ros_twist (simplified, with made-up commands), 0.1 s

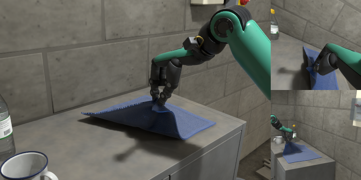R 613 148 127, 14 14 -98, 99 -10 12, 0, tips 20 50 153, 24 71 155, 9 56 78. Camera 158 631 400, 71 -61 -35, -65 -76 1

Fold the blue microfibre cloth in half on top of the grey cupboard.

twist: {linear: {x: -0.017, y: -0.079, z: 0.023}, angular: {x: 0.41, y: -0.07, z: 0.08}}
gripper: {position: 0.000}
thumb: {thumb_x: 0.000, thumb_y: 0.000, thumb_z: 0.000}
index: {index_x: 0.000, index_y: 0.000, index_z: 0.000}
middle: {middle_x: 0.000, middle_y: 0.000, middle_z: 0.000}
